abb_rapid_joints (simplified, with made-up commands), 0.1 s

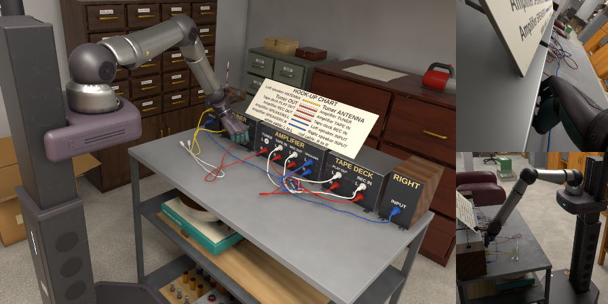R joints -12 81 4 58 125 -56 -31, 673 24 25, 22 -2 -98, -6 -100 0, 1, tips 18 35 106, 19 56 107, 7 45 63, -10 43 56, -22 42 51. Torso joints 820. Base. Camera -349 -902 697, 64 62 -46, 72 -69 6
MoveAbsJ [-12.1,81.1,4.0,58.1,125.1,-56.2,-31.1], v10, fine, tool0;
g_MoveTo 0.7;
Set_thumb [17.7,34.8,105.7];
Set_index [18.6,56.0,107.4];
Set_middle [6.7,44.9,62.6];
Set_ring [-10.5,43.0,55.6];
Set_little [-22.1,41.6,50.9];
Set_torso [820.0];
Set_base [0.0,0.0,0.0];

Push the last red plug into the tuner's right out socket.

MoveAbsJ [-11.9,81.6,4.2,56.8,125.2,-56.6,-31.7], v60, fine, tool0;
g_MoveTo 0.0;
Set_thumb [18.7,40.8,103.2];
Set_index [19.4,49.9,104.1];
Set_middle [6.7,45.0,62.5];
Set_ring [-10.7,43.2,55.5];
Set_little [-21.3,40.8,51.7];
